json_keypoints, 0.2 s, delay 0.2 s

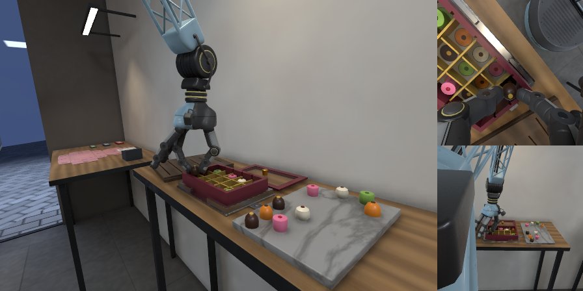R 573 -199 69, -6 7 -100, -62 78 9, 18, tips 0 -22 176, 30 109 169, 0 19 179, -30 109 169. Camera 221 -690 232, 66 73 -18, 73 -68 -6
{"arm": {"points": [579.9, -207.3, 188.8, 584.3, -213.6, 67.6, 560.9, -184.3, 71.1], "thumb": [0.0, -21.9, 176.5], "index": [30.3, 108.9, 168.7], "middle": [0.0, 19.1, 178.6], "ring": [-30.3, 109.0, 168.6]}}

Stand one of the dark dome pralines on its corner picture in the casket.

{"arm": {"points": [580.0, -207.0, 187.1, 585.1, -213.9, 65.8, 560.6, -183.3, 69.4], "thumb": [0.0, -22.9, 176.5], "middle": [0.0, 20.2, 178.7], "ring": [-30.3, 108.7, 168.8]}}
